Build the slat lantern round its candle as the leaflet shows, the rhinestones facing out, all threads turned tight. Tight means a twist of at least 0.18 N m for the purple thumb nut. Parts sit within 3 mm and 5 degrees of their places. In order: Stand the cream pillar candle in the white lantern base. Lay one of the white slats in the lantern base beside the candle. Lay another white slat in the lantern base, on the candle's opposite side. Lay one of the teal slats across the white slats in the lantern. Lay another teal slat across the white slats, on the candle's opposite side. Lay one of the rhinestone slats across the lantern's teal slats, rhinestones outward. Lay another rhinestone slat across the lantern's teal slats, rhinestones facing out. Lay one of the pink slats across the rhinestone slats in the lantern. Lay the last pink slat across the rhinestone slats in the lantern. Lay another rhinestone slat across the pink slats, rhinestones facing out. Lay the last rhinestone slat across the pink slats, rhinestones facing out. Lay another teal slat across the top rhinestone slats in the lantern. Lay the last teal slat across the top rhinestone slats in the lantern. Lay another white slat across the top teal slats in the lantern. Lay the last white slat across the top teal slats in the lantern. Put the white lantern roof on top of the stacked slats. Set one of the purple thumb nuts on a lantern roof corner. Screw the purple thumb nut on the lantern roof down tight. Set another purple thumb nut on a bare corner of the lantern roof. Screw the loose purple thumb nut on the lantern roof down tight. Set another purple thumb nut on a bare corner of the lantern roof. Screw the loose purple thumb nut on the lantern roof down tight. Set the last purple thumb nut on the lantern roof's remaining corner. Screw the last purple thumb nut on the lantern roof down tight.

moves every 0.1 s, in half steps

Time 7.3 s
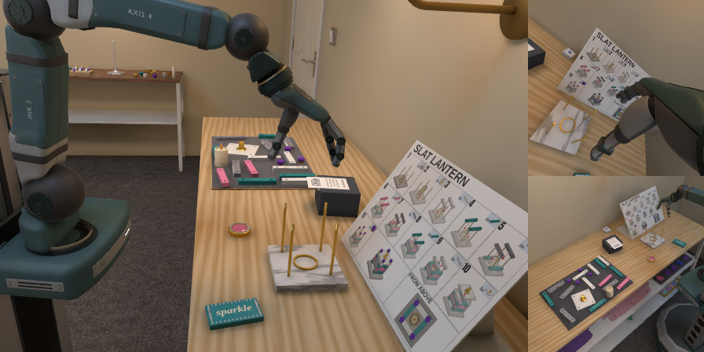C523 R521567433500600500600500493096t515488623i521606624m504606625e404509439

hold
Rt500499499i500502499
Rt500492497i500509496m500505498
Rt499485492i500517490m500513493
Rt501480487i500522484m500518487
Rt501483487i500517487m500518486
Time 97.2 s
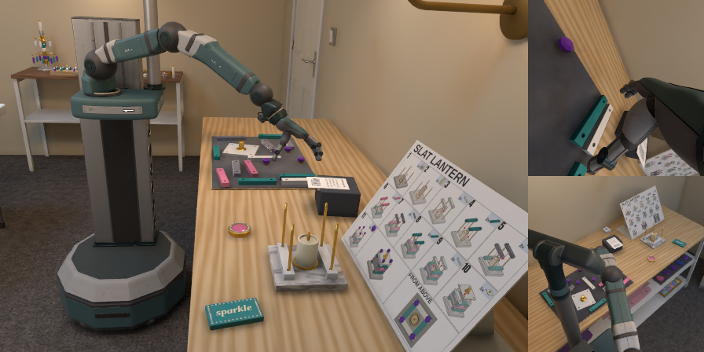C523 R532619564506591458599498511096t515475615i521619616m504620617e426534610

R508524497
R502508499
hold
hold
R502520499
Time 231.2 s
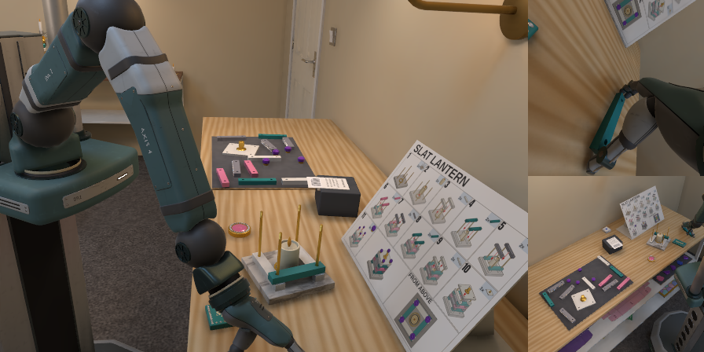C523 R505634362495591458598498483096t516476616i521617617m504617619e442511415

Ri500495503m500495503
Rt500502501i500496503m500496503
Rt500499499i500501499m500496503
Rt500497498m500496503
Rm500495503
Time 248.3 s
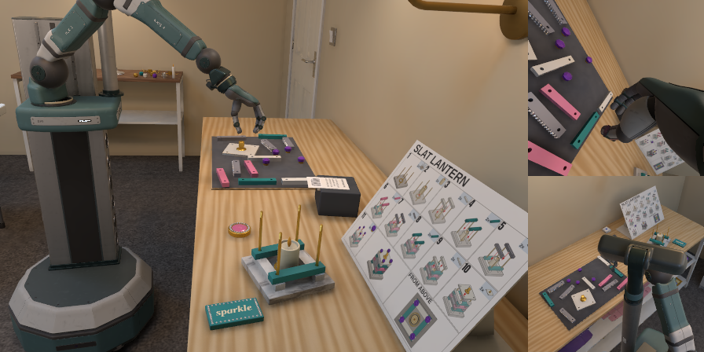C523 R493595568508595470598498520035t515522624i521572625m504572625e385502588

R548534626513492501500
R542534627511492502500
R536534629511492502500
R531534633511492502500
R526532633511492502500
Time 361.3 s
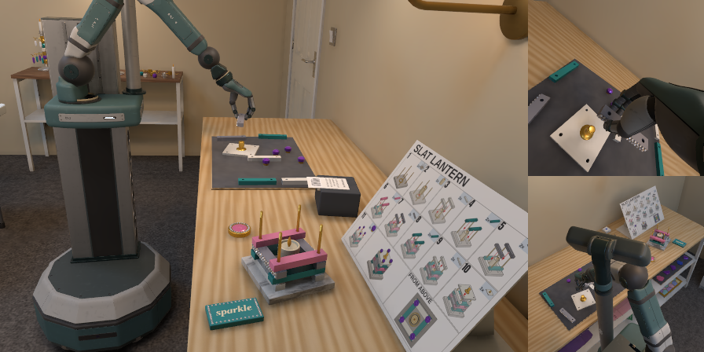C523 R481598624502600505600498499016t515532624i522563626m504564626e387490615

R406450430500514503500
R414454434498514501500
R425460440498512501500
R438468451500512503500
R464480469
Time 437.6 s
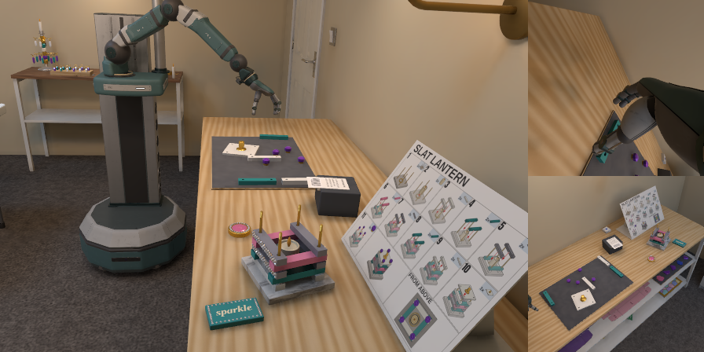C523 R507613694508594466599498516079t515496625i521587625m504592625e404514723

Rt500497500i500495500m500495500
Rt500504500i500495500m500495500
Ri500495500m500495500
Rt500504500i500495500m500495500
Rt500503499i500495500m500495500
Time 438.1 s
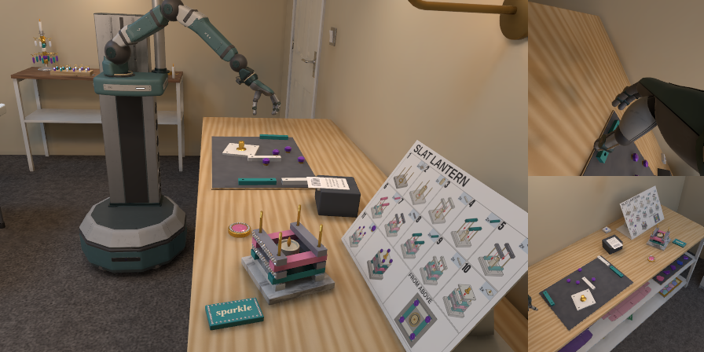C523 R507613694508594466599498516067t515499625i521580625m504584625e404514723

Rt500503500i500495500m500495500
Rt500504500i500495500m500495500
Rt500505500i500495500m500495500
Ri500495500m500495500
Rt500504500i500495500m500495500
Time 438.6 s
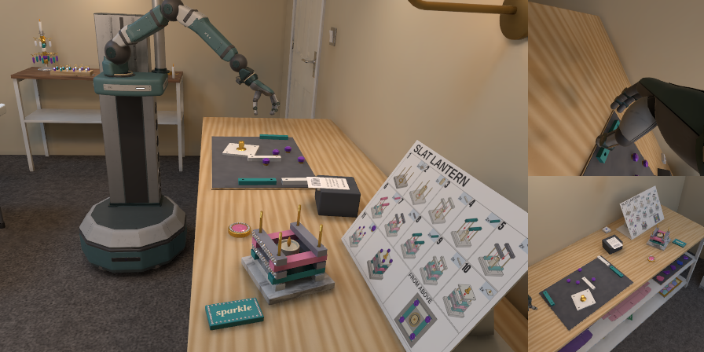C523 R507613694508594466599498516054t515506624i521572625m504576625e404514723

Rt500505500i500495500m500495500
Rt500505500i500495500m500495500
Rt500505500i500495500m500495500
Rt500506500i500495500m500495500
Rt500506500i500495500m500495500
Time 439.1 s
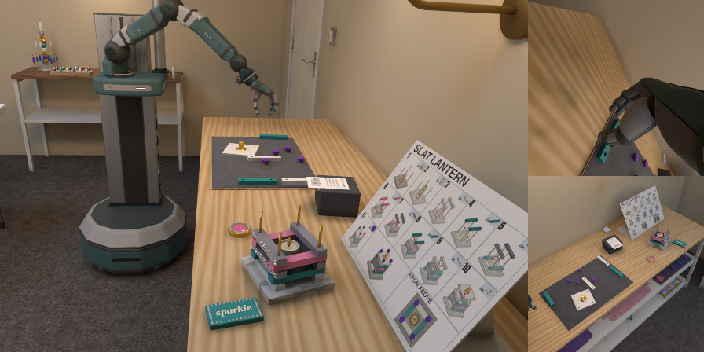C523 R507613694508594466599498516038t515513625i521564625m504569625e404514723

Rt500506500i500495500m500495500
Rt500506500i500495500m500495500
Rt500506500i500495500m500495500
Rt500506500i500495500m500495500
Rt500506500i500495500m500495500
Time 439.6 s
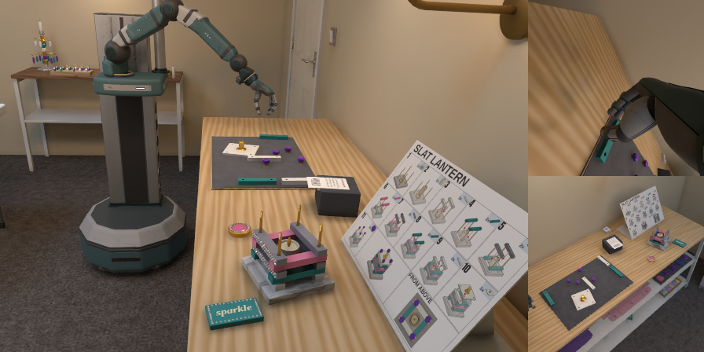C523 R507613694508594466599498516022t515522625i521557626m504561625e404514723

Rt500506500i500494500m500495500
Rt500506500i500494500m500495500
Rt500506500m500495500
Rt500507500m500495500
Rt500507500m500495500
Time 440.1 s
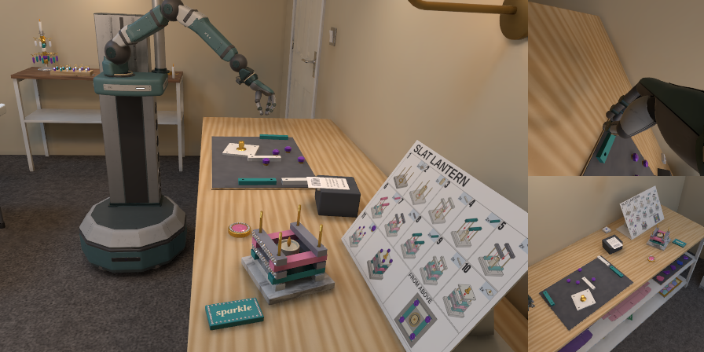C523 R507613694508594466599498516006t516531625i521550626m504553626e404514723

Rt500506500
R500492497t500496500i500514500m500513500
R501474492t499482500i500528501m500523501
R508470477500504500500t499470500i500534500m500534500
R518494450502508499500t500464499i500537499m500534500
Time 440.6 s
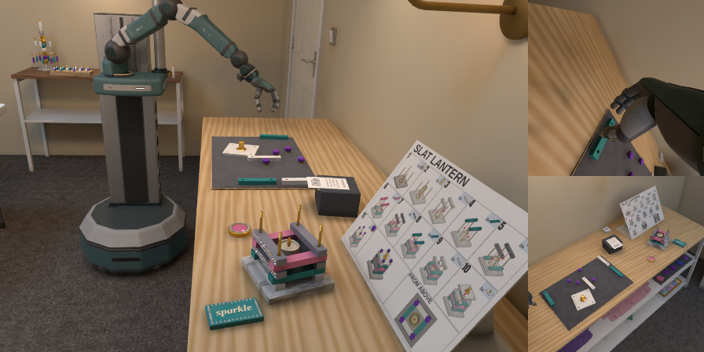C523 R508608691507594466599497514052t515513625i521580627m504580627e403513722

R526522430502510499500t500466496i500538493m500537496
R529536423501510502500t501472492i500530491m500535490
R526538430501510502500t498481492i500521491
R522536438502510499500t497488493
R518534450500508497500t499493496i500505497
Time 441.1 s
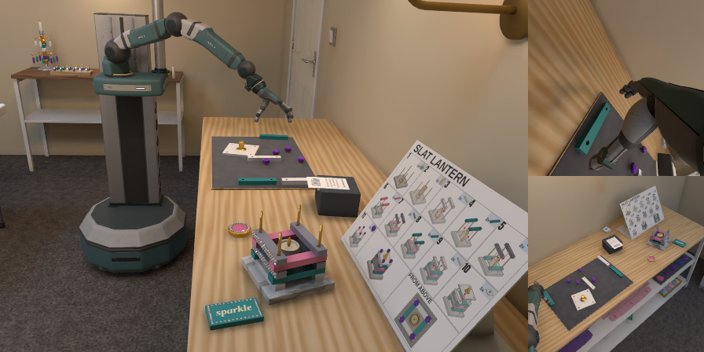C523 R515618672503594467600498505096t513477616i521618617m504620617e409528714

R510534466t502496498
R504528482
R503514493
R500504497500500500500
hold
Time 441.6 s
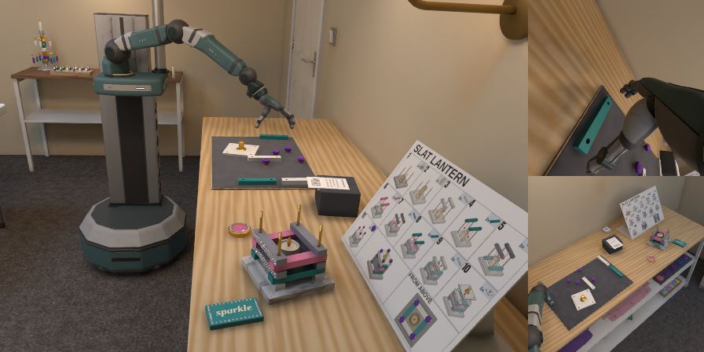C523 R516623669503594467600498503096t516474615i521619616m504620617e411535711

R498500501
R498508501
R500528500
R499544498
R499544498
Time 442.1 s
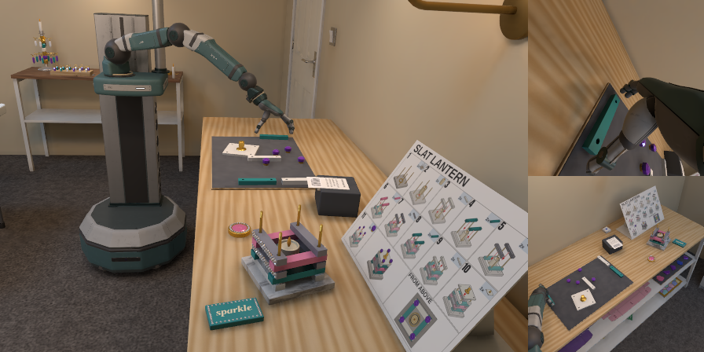C523 R516629669503594467600498503096t516474615i521619616m504620617e412539711

R500530500
R500514500
hold
R498500501
hold
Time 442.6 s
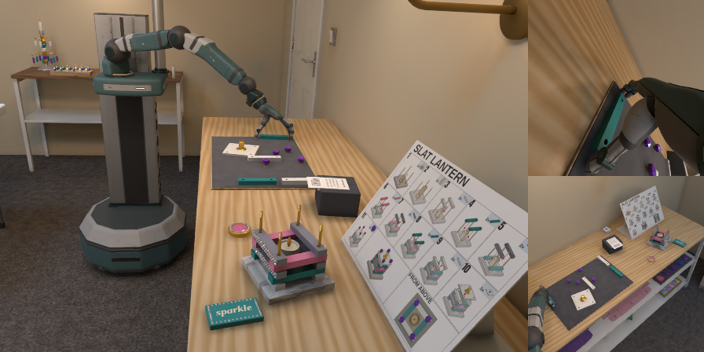C523 R516632669503594467600498503096t516474615i521619616m504620617e413541710

Rt500504502i500496503m500495503
Rt500505503
Ri500495503m500496503
Ri500495503m500496503
Rt500502501i500495503m500496503
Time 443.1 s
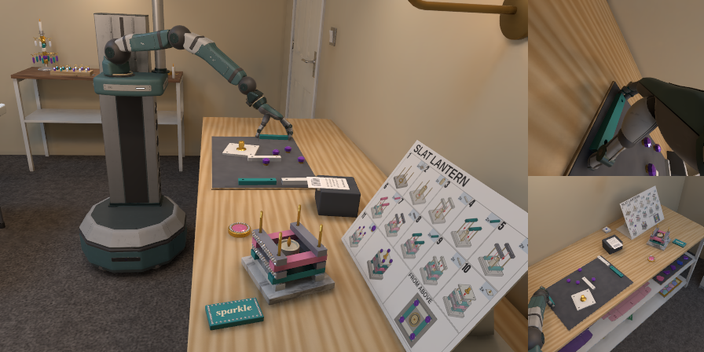C523 R516632669503594467600498503096t516478618i521614619m504614621e413541710

Rt500497498i500501500m500495503
Rm500495503
Rm500497501
Rt500505502i500495502m500499499
Rt500510504i500492503m500499499
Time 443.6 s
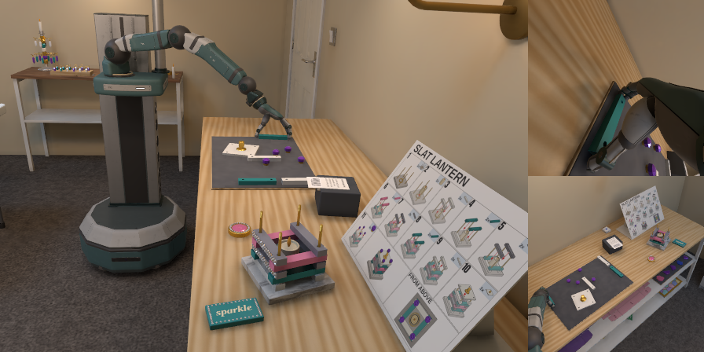C523 R516632669503594467600498503096t516477617i521613620m504611622e413541710

Rt500512505i500491504m500498500
Rt500509503m500496501
Rm500495501
hold
Rt499506502i500491503
hold
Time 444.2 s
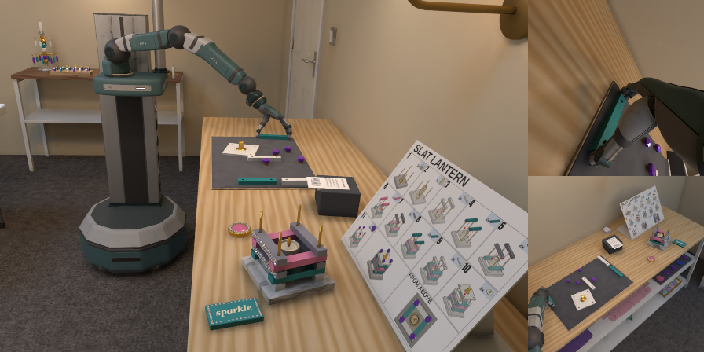C523 R516632669503594467600498503096t516481619i521613620m504611622e413541710

hold
R500492500
R500482500
R500476500
R500476500
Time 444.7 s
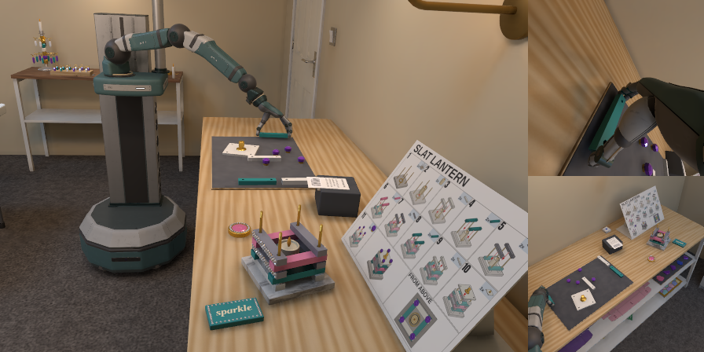C523 R516629669503594467600498503096t516480619i521613620m504611622e412539711

R500484500
Rt500505502i499492503m500494502
hold
hold
R498478501
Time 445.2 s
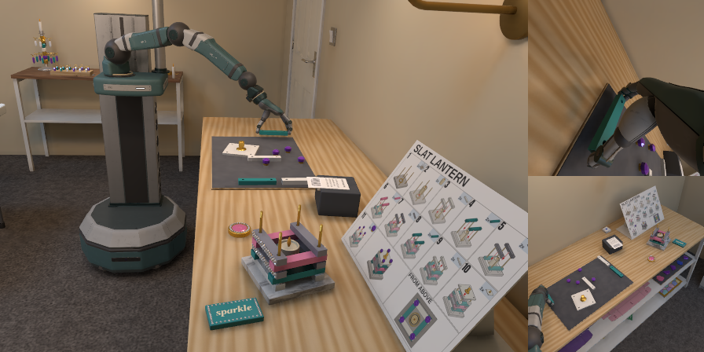C523 R516627669503594467600498503096t516479619i521612621m504610623e412538711

R496458508
R484446529500496500500
R474444553500494500500t498506502
R465444572500492500500
R458448582500490500500
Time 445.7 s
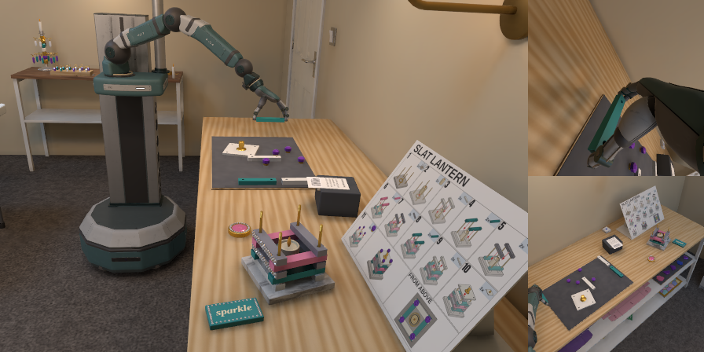C523 R512615677505594467600497507096t516479619i521612621m504610623e407522716

R455452586501490502500
R455452586501490502500
R457452587501488502500
R457452587501488502500
R457452587501486502500
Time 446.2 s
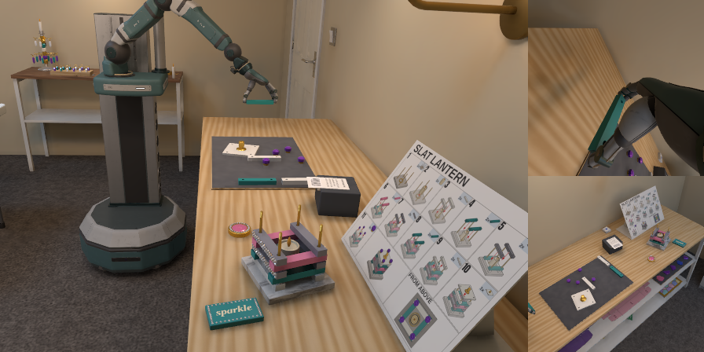C523 R499601702509594467598497518096t516479619i521612621m504610623e395502727

R458452586501486502500
R462456581501488502500
R468464569501490502500
R480480541500494500500
R494492516
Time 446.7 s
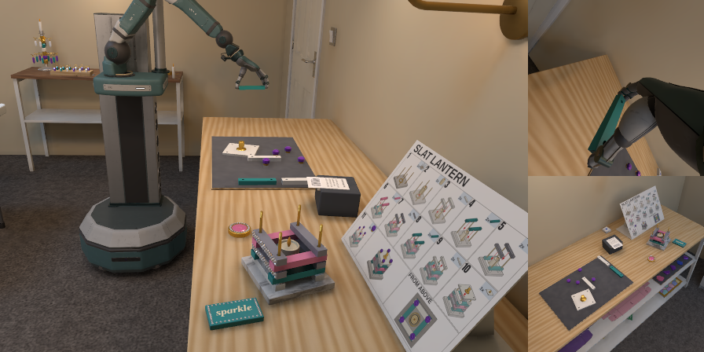C523 R490591720512594468596497528096t516479619i521612621m504610623e384492734

hold
R501500502501500502500
hold
hold
hold
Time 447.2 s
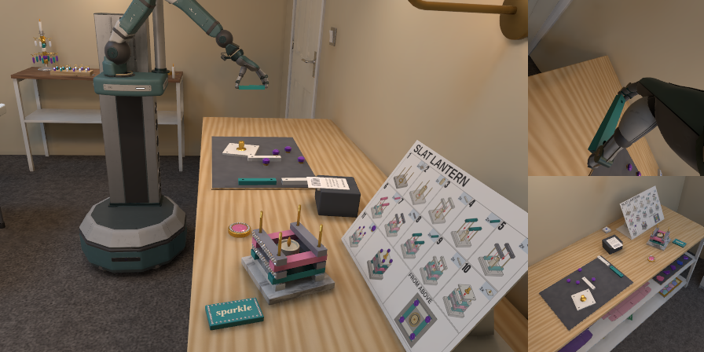C523 R490591721511594469596498528096t516479619i521612621m504610623e384492735

B502500500
B506500500
B510500500
B514500499
B519500499
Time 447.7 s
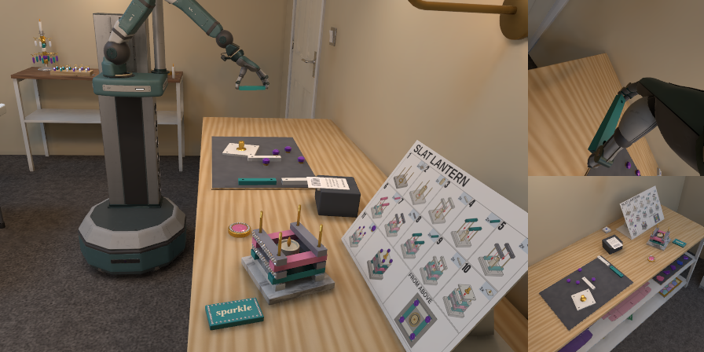C523 R491591716511594469596498528096t516479619i521612621m504610623e385492731

B523500499
B526500499
B530500498
B534500498
B538500498
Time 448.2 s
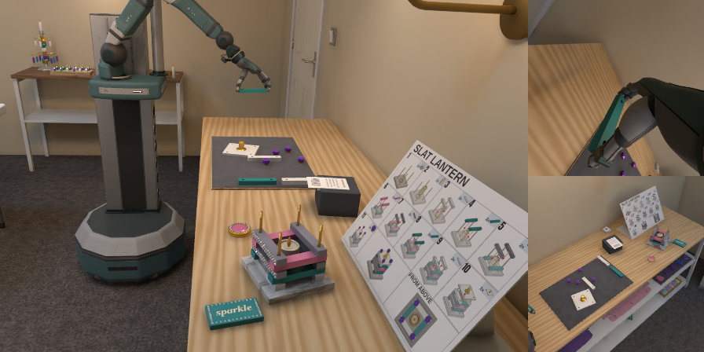C523 R493591699511594469596498527096t516479619i521612621m504610623e386492716

B541500499
B545500499
B548500499
B552500498
B555500498
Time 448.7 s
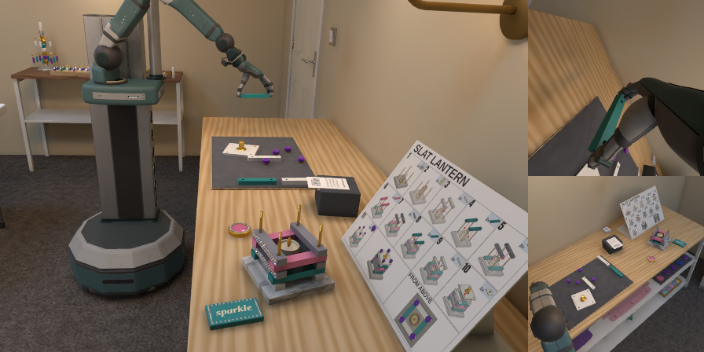C523 R495591673511594469596498527096t516479619i521612621m504610623e389492691

B557500498
B560500498
B562500498
B565500498
B567500498
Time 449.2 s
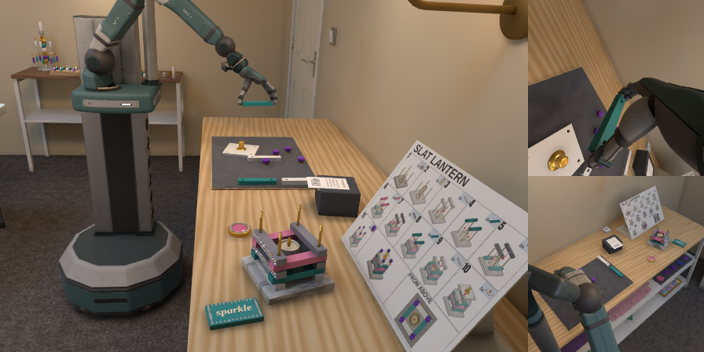C523 R498591638511594469596498526096t516479619i521612621m504610623e392492657

B569500498
B570500498
B572500498
B573500498
B575500498
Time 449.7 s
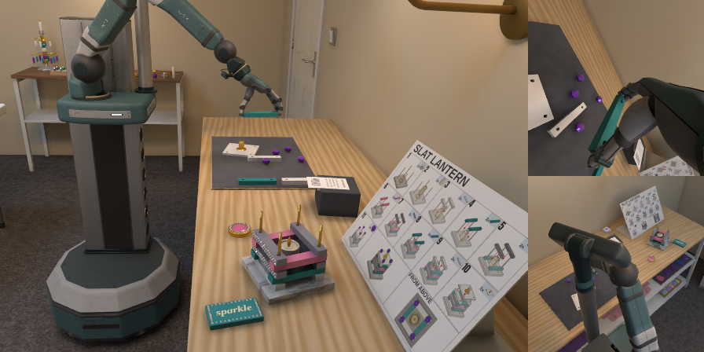C523 R502591599511594469597498526096t516479619i521612621m504610623e395492619

B576500498
B576500498
B576500498
B576500498
B576499498
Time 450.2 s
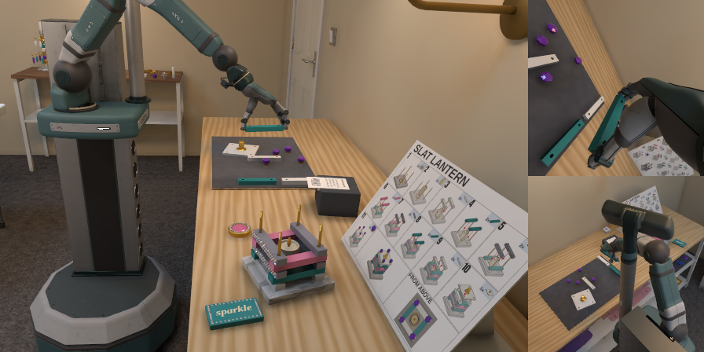C523 R505591556510594469597498525096t516479619i521612621m504610623e399492577

B575499497
B575500499
B574500500
B573500499
B572500498
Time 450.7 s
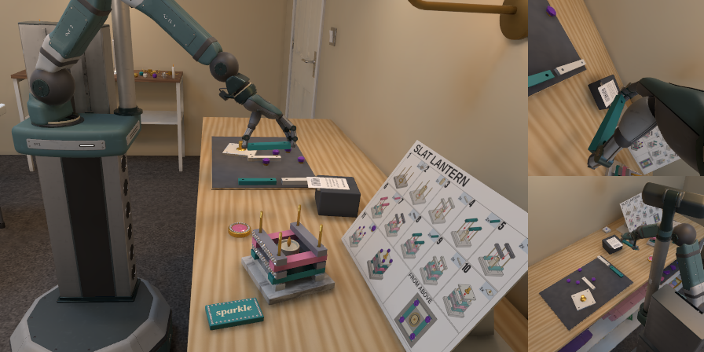C523 R508591515510594468597498524096t516479619i521612621m504610623e402492536

B571500498
B569500498
B567500498
B564500498
B562500498
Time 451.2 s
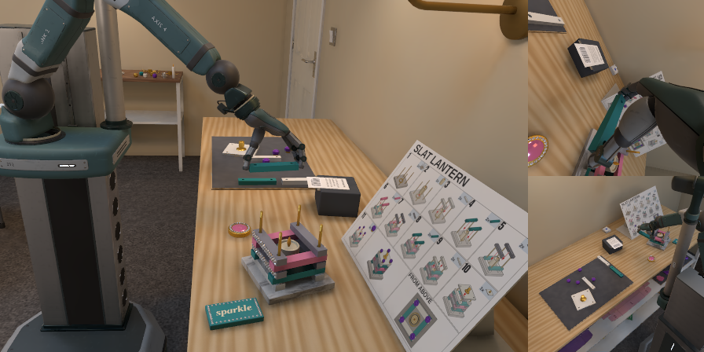C523 R510591477510594468597498524096t516479619i521612621m504610623e404492499

B560500498
B557500498
Rt499505501i501492503 B554500498
B552500499
B548500499
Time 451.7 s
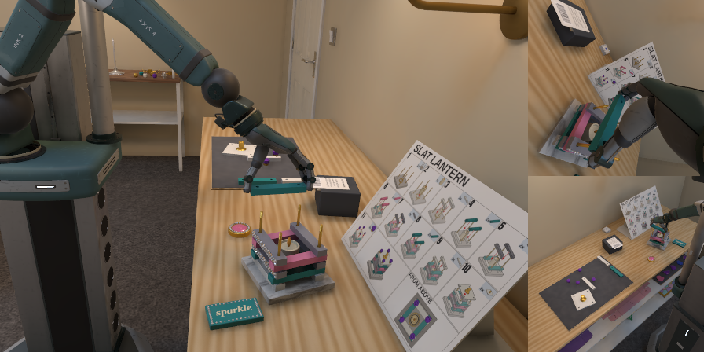C523 R512591446510594468597498523096t516479618i522612621m504610623e406492468

B545500499
B541500499
B538500499
B534500499
B530500499
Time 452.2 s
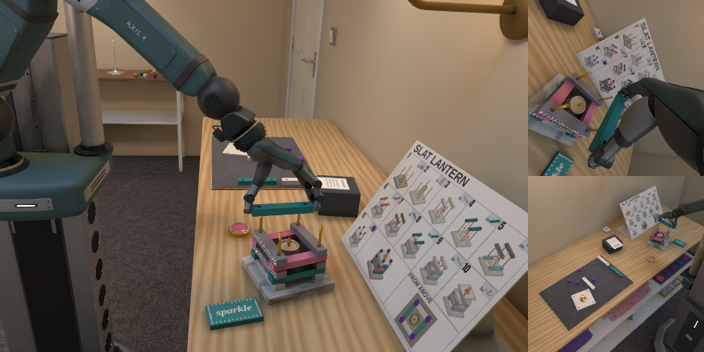C523 R513591425510594468597498523096t516480618i522612621m504610623e408492446

B526500499
B523500499
B519500500
B514500500
B510500500
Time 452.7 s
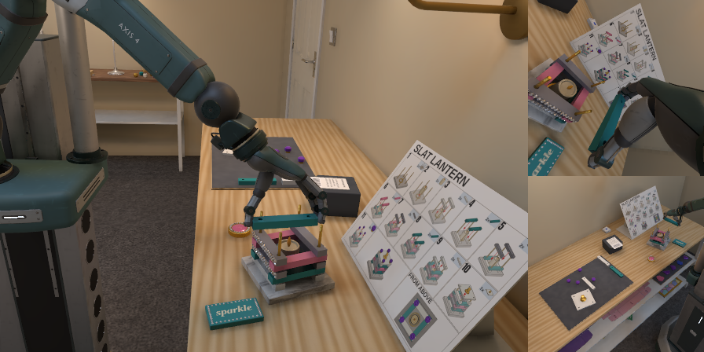C523 R513591414510594468597498522096t516480618i522612621m504610623e408492434

B506500500
hold
hold
hold
hold
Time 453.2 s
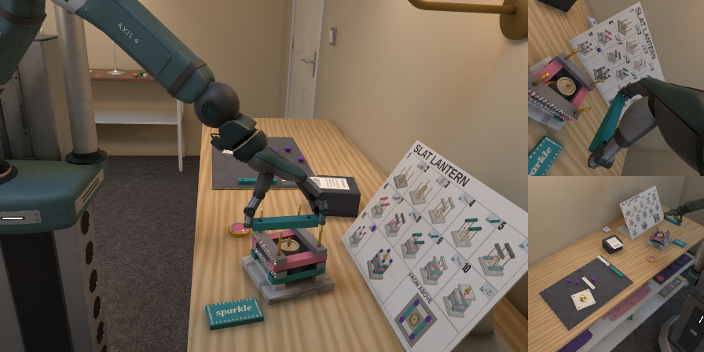C523 R513591413510594468597498522096t516480618i522612621m504610623e408492433

hold
R500480503
R499464513500498500500
R497472544501492502500
R498492577501488502500t500505502i499492503m500494501
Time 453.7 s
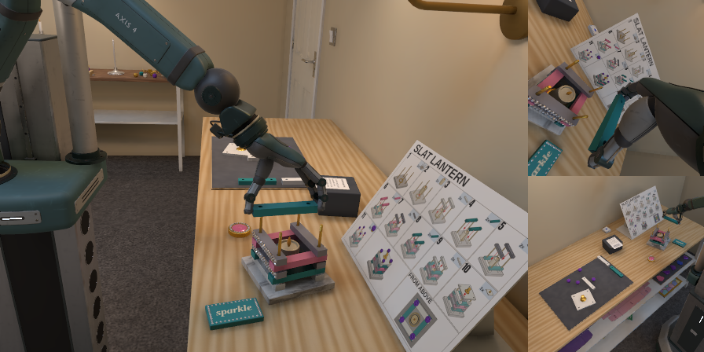C523 R513586420510595469596498526096t516480618i522612621m504610623e406491435

R500512596501484502500
R499522602502484503500
R498526594502484503500
R499526582501486502500
R499530557
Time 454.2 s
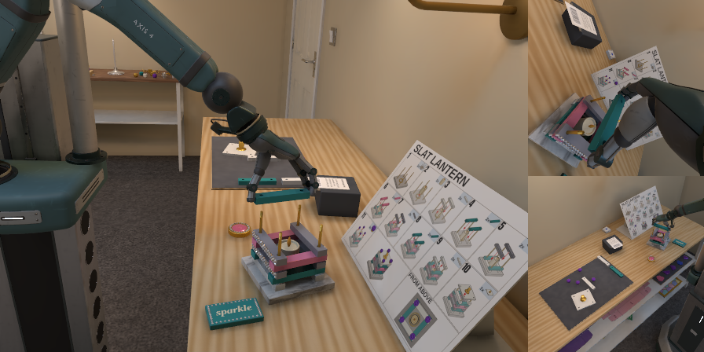C523 R513592443513595472592500539096t516479619i521612621m504610623e408491442

R499534533502496499500
R499524516500498500500
hold
hold
hold
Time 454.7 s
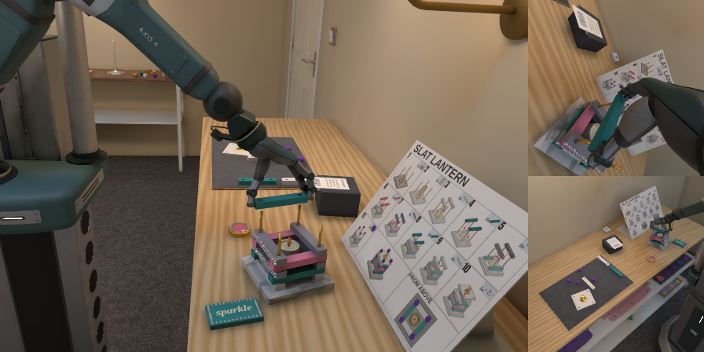C523 R513596446513595472591499541096t516479619i521612621m504610623e410493443

R500504500499498498500
R502508499498496497500
hold
Rt498505501
hold
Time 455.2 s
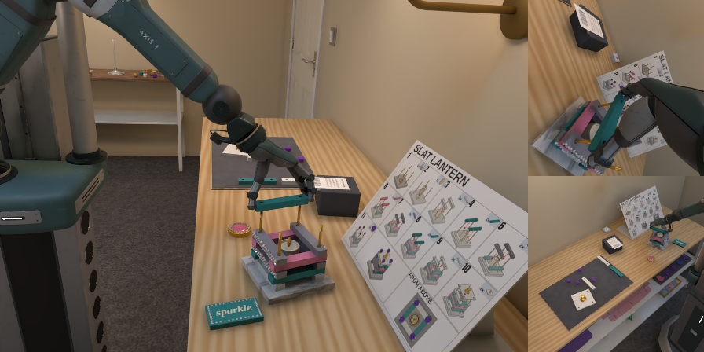C523 R513597446515595471591499542096t516479618i521612621m504610623e410493443

hold
R500502500500500497500
R500506500
R500508500
R500510500
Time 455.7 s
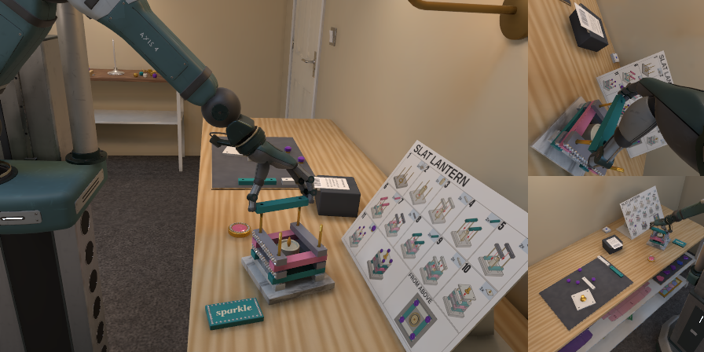C523 R514598446516594471591497542096t516479618i521612621m504610623e411494443

R500512500
R500512500
hold
hold
hold
